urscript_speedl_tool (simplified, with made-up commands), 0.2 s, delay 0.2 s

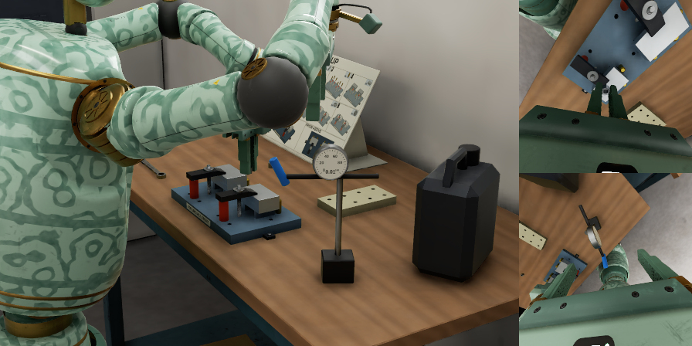R 88 383 1331, -1 100 0, -14 0 -99, 110. L -25 596 1615, 0 100 1, 53 -1 85, 13. Base. Camera 716, 0 35 94, 100 1 0

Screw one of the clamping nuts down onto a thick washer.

right: speedl(in_tool([0.000, 0.000, 0.000, 0.00, 0.00, 0.00]), a=5)
right: rq_move(0)
left: speedl(in_tool([0.003, -0.015, 0.015, 0.00, 0.00, 0.00]), a=5)
left: rq_move(255)
set_base([0.000, 0.000, 0.00])
